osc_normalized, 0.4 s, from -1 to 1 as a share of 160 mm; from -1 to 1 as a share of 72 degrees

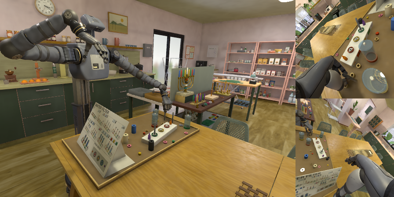R 446 -296 1324, 0 -1 -100, 87 50 0, 96, tips 15 -12 123, 21 106 124, 4 106 125, -13 107 122, -28 104 102. L 564 352 876, 0 1 -100, -79 61 0, 0, tips 15 -36 123, 16 -57 125, 7 -44 72, -10 -40 64, -21 -39 57. Base. Camera 1123 -863 1361, -50 82 -27, 85 53 3

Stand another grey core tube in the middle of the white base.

[0.000, 0.000, 0.000, 0.000, 0.000, 0.000, -1.00, 0.000, 0.000, 0.000, 0.000, 0.000, 0.000, 0.000, 0.000, 0.000, 0.000, 0.000, 0.000, 0.000, 0.000, 0.000, 0.132, -0.380, 0.178, 0.000, 0.000, 0.000, 1.00, 0.000, 0.000, 0.000, 0.000, 0.000, 0.000, 0.000, -0.001, -0.025, 0.001, 0.001, -0.027, 0.004, 0.000, -0.014, 0.000, 0.000, 0.000]
